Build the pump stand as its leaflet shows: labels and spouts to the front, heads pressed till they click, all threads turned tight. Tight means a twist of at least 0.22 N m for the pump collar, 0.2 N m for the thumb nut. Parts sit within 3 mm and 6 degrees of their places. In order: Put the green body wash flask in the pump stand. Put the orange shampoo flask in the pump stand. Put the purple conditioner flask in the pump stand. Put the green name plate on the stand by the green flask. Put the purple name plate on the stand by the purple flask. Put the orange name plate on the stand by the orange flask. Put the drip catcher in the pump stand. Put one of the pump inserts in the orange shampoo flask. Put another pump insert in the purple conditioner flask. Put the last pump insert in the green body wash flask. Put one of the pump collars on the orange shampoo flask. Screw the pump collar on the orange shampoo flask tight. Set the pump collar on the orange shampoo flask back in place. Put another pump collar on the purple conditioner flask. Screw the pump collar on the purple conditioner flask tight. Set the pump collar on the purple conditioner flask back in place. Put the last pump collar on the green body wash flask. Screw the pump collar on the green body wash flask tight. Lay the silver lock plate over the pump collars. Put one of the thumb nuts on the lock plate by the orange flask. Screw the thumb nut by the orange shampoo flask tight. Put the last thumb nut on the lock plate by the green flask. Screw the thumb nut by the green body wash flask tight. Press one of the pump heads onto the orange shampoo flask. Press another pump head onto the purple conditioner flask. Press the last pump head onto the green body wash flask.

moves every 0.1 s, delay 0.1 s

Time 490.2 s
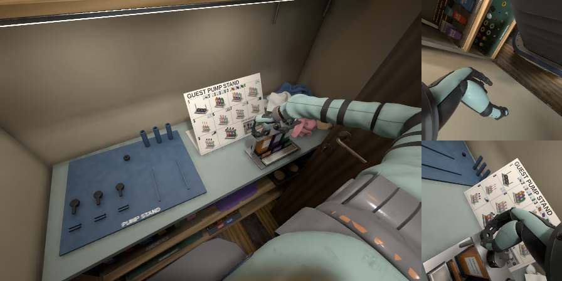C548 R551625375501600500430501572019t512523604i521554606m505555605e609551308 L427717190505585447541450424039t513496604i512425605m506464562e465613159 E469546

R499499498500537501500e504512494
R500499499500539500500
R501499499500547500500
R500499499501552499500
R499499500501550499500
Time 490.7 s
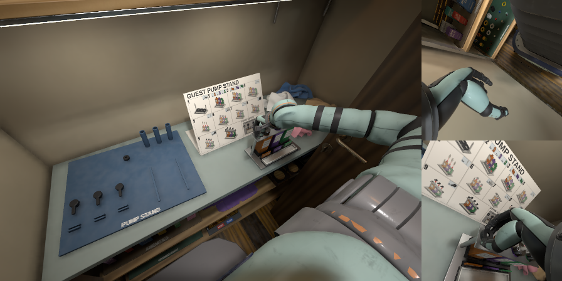C548 R551625375499600499505501600019t513523604i521554606m505555605e608563308 L427717190505585447541450424039t513496604i512425605m506464562e465614158 E469546

R499498499501541499500
R499498499500523499500
R500498499500508499500
R500498499
hold
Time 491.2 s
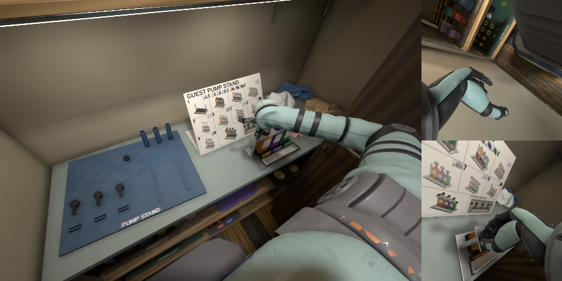C548 R551625375499600501542500591019t513523604i521554606m505555605e603570312 L427717190505585447541450424039t513496604i512425605m506464562e465614158 E469546

Rt502511497i498492498m500495498
Rt500503499i499498499m500498499
R500498499500498500500t500499500i500501500m500501500
R499498499500495500500t500499500i500501500m500501500
R499497499500490500500t500499500i500502500m500502500
R500494499500476500500t500498500i500502500m500502500
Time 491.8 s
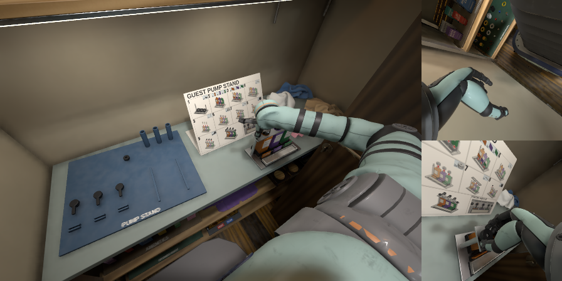C548 R551625375500600500537500593023t513520604i521556606m505557606e605569311 L427717190505585447541450424039t513496604i512425605m506464562e465614158 E469546

R500492499500461500500t500495500i500506500m500505500
R499494499500450500500t500496500i499505499m500504500
R499497499500446500500t500499500i499503499
R499498500500451500500
R500498501500458501500
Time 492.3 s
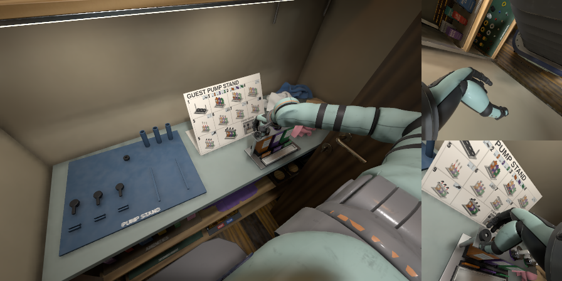C548 R551624374501600499458501591032t513517604i520562605m505561606e610551307 L427717190505585447541450424039t513496604i512425605m506464562e464614159 E469546

R500497503500459500500e500512500
R499497502500454500500e499544498
R499498500500448501500
R499499499500444501500i500499500
R498499499499444501500
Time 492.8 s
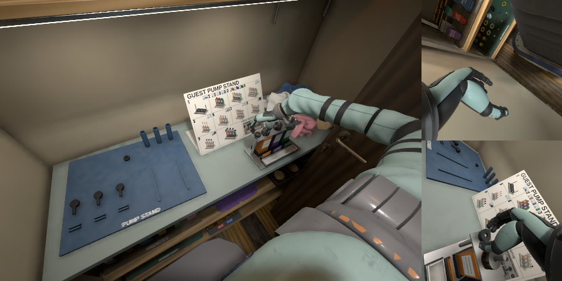C548 R552624375501600501403500526032t513517604i520562605m505562606e606568310 L427718190505585447541450424039t513496604i512425605m506464562e464614159 E469546

R497498500499443500500
R497498500500443499500
R498498500500443499500
R499499500500444498500
R500502500501449498500
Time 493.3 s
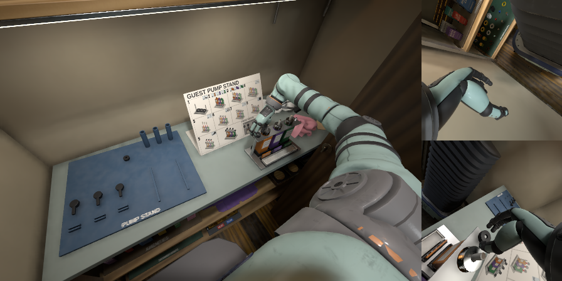C548 R551624374498600500431499428031t513517604i520561605m505562606e585573327 L427717190505585447541450424039t513496604i512425605m506464562e464614158 E469546

R500504500501458498500
R500503500500476498500
hold
hold
hold
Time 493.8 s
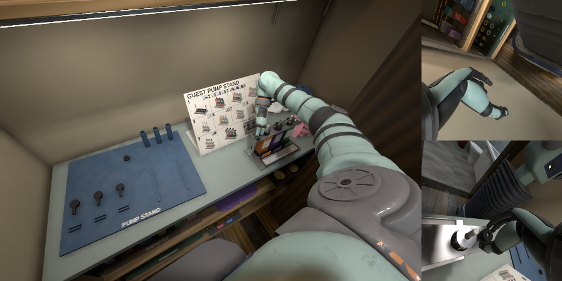C548 R551626375499600500474500403031t513517604i520561605m505562606e577572331 L427718190505585447541450424039t513496604i512425605m506464562e465614158 E469546

hold
Rm500499499
Rt500504500i500496500m500494499
R499498499500501499500m500495500
Rt500504500i500496500m500496500
R500498499501501500500t500504500i500496500m500496500
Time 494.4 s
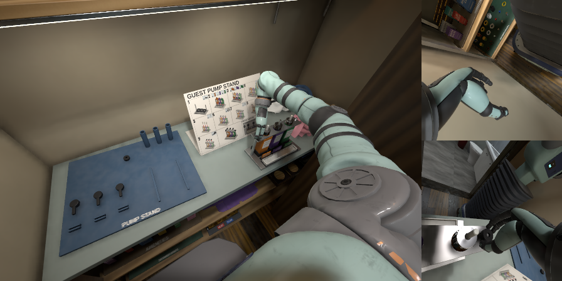C548 R551626375500600500473500404024t513520604i520557605m505557605e577572331 L427718190505585447541450424039t513496604i512425605m506464562e465614158 E469546

R500498499501502500500t500499500i500496500m500495500
R500498499500502500500t500503499i500499499m500499499
R500498499500505500500t501510498i499497499m500496498
R500498500500511500500t501516496i499495498m500494497
R499498500500524500500t502516496i499494499
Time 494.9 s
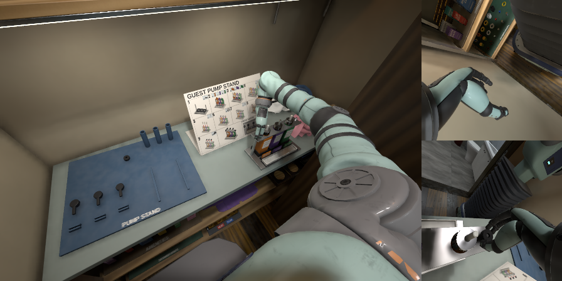C548 R552626375500600501466501406021t513522604i520556605m505556605e579572330 L427718190505585447541450424039t513496604i512425605m506464562e465614158 E469546

R499498499500538500500i499492498m500491497
R499498498500548501500e535500478
R500499499500554501500
R500498499500556501500i499494498m499492497
R500498499501556500500
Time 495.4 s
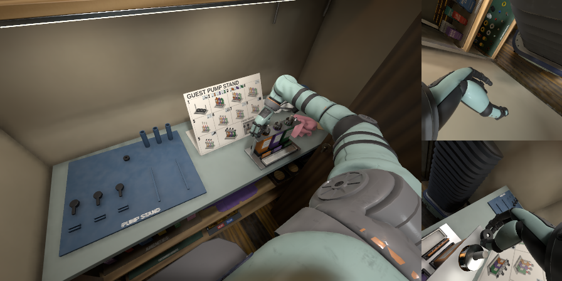C548 R551626375500600500408500461020t513523604i520555605m506555605e597572318 L427717190505585447541450424039t513496604i512425605m506464562e464614158 E469546

R500499500501556500500
R500499500501555501500
R500498500501548501500
R499499500500542501500e508458496
R499499499500539501500
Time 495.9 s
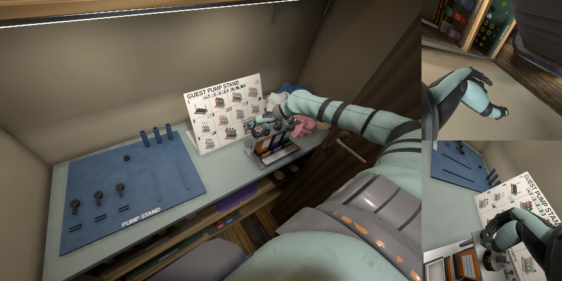C548 R552626375501600500416501555020t514523604i520556605m505555605e610556308 L427718190505585447541450424039t513496604i512425605m506464562e464614159 E469546

R499499498500537501500e501481500
R498499498500536501500e503511495
R499499499500539500500
R500499500500547499500
R500499500501552499500
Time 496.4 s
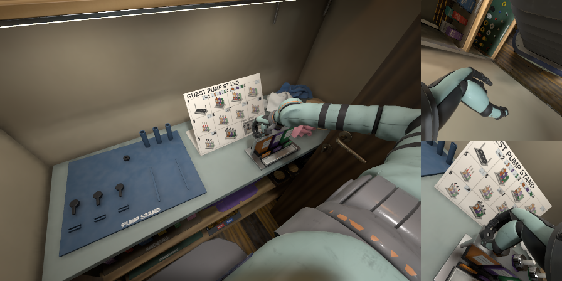C548 R551626375499600499475501597020t513523604i520556605m505555605e609559307 L427717190505585447541450424039t513496604i512425605m506464562e464614159 E469546

R499498500501550499500
R499498500501541499500
R499498500500523499500
R500498500500508499500
hold
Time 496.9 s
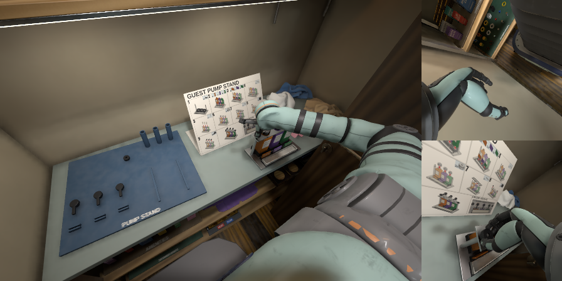C548 R551626375499600501542500591020t513523604i520555605m505555605e603571312 L427717190505585447541450424039t513496604i512425605m506464562e465614158 E469546

hold
Rt501511497i499495499m500495498
R500498500500498499500t500503500i500499500m500498500
R499498500500496499500t500499500i500501500m500501500
R499497499500491500500t500499500i500501500m500501500
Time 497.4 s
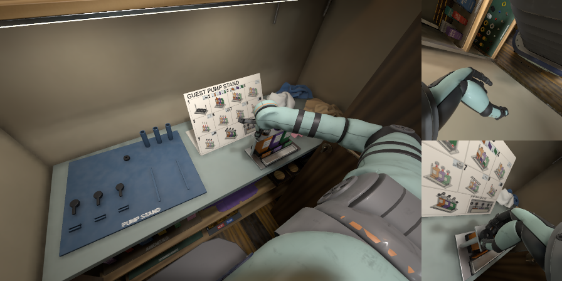C548 R552626375500600501541499591021t513521605i521556605m505555605e604570312 L427718190505585447541450424039t513496604i512425605m506464562e465614159 E469546

R500495499500477500500t500499500i500502500m500502500
R500493499500462500500t500498500i500503500m500502500
R499494499499451500500t500497500i500503500m500503500e517467485
R499496499499446500500m500503500
R499498499500450501500e504466499
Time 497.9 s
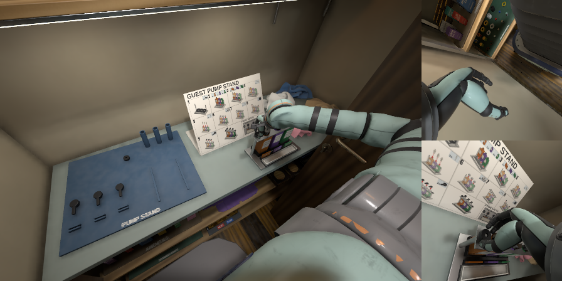C548 R551624374501600499479501598028t513519605i521560605m504559605e610556306 L427718190505585447541450424039t513496604i512425605m506464562e464614159 E469546

R499498501501457501500
R500497503501460500500m501501500e500506500
R500497503500455500500e499540498
R499498500499449501500
R498499499500445501500i499501500
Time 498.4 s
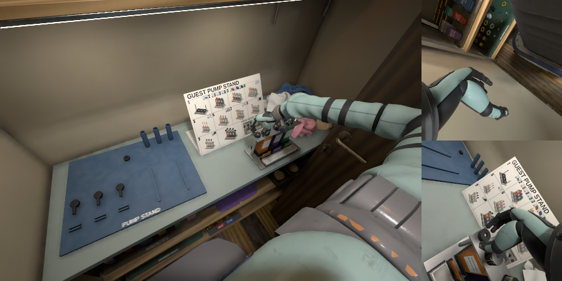C548 R552624375501600500412501548030t513518605i521560605m505561605e609564307 L427717190505585447541450424039t513496604i512425605m506464562e465614159 E469546

R498498500500443501500
R497498500499442500500
R497499499499443499500
R498498499500443499500
R499499500500444498500
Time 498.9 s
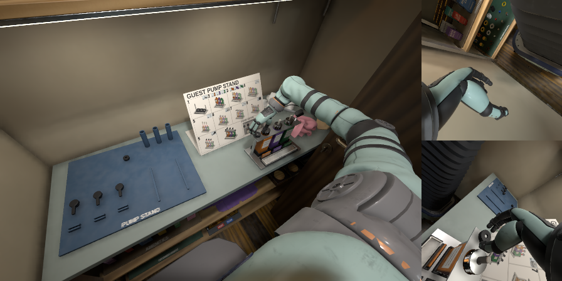C548 R551624374498600500416499446031t513517605i520561605m505561605e590573323 L427717190505585447541450424039t513496604i512425605m506464562e464614158 E469546

R499502500501449498500
R499504500501457498500
R500503499500474498500
hold
hold
